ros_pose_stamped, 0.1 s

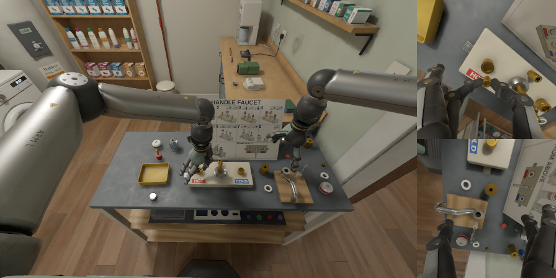R 543 -300 158, 0 1 -100, 97 25 0, 126, tips 0 -73 146, 23 97 134, 0 73 147, -23 97 133. L 510 39 83, -2 4 -100, 53 -85 -4, 10, tips 0 15 145, 23 -81 144, 0 -13 146, -23 -81 144. Base. Head 1 47. Camera 135 0 687, 67 1 -74, 2 -100 0
right_pose: {position: {x: 0.5434, y: -0.2998, z: 0.1580}, orientation: {x: -0.612, y: -0.791, z: -0.003, w: 0.002}}
right_gripper: {position: 0.1261}
right_thumb: {thumb_x: 0.0000, thumb_y: -0.0731, thumb_z: 0.1460}
right_index: {index_x: 0.0230, index_y: 0.0971, index_z: 0.1337}
right_middle: {middle_x: 0.0000, middle_y: 0.0729, middle_z: 0.1471}
right_ring: {ring_x: -0.0230, ring_y: 0.0973, ring_z: 0.1335}
left_pose: {position: {x: 0.5102, y: 0.0387, z: 0.0834}, orientation: {x: -0.961, y: -0.277, z: 0.003, w: 0.021}}
left_gripper: {position: 0.0101}
left_thumb: {thumb_x: 0.0000, thumb_y: 0.0152, thumb_z: 0.1445}
left_index: {index_x: 0.0230, index_y: -0.0812, index_z: 0.1440}
left_middle: {middle_x: 0.0000, middle_y: -0.0126, middle_z: 0.1458}
left_ring: {ring_x: -0.0230, ring_y: -0.0812, ring_z: 0.1440}
base: {forward: 0.0000, left: 0.0000, turn_left: 0.000}
head: {pan: 0.018, tilt: 0.827}

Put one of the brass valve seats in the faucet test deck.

right_pose: {position: {x: 0.5434, y: -0.2999, z: 0.1581}, orientation: {x: -0.612, y: -0.791, z: -0.002, w: 0.002}}
right_thumb: {thumb_x: 0.0000, thumb_y: -0.0751, thumb_z: 0.1450}
right_index: {index_x: 0.0230, index_y: 0.1019, index_z: 0.1299}
right_middle: {middle_x: 0.0000, middle_y: 0.0736, middle_z: 0.1468}
right_ring: {ring_x: -0.0230, ring_y: 0.1022, ring_z: 0.1298}
left_pose: {position: {x: 0.5101, y: 0.0388, z: 0.0834}, orientation: {x: -0.961, y: -0.277, z: 0.003, w: 0.020}}
left_gripper: {position: 0.0000}
left_thumb: {thumb_x: 0.0000, thumb_y: 0.0087, thumb_z: 0.1424}
left_index: {index_x: 0.0230, index_y: -0.0809, index_z: 0.1442}
left_middle: {middle_x: 0.0000, middle_y: -0.0030, middle_z: 0.1421}
left_ring: {ring_x: -0.0230, ring_y: -0.0809, ring_z: 0.1442}
base: {forward: 0.0001, left: 0.0001, turn_left: 0.000}
